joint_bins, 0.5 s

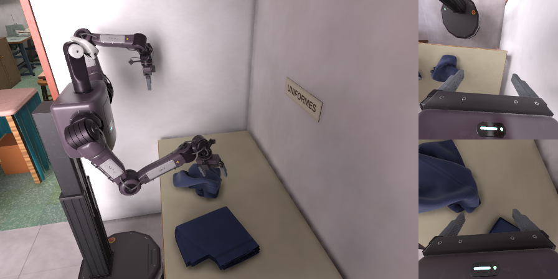R joints 21 -3 -11 91 -6 -92 -40, 601 -117 178, 33 5 -94, 80 -55 25, 110. L joints 20 141 -7 119 -80 51 111, 313 419 485, 0 0 -100, 0 100 0, 110. Torso joints 834. Base. Camera 385 -1174 1033, 15 84 -52, 98 -19 -1

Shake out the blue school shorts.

126 127 130 128 131 125 131 255 128 128 128 128 128 128 128 255 128 128 128 128
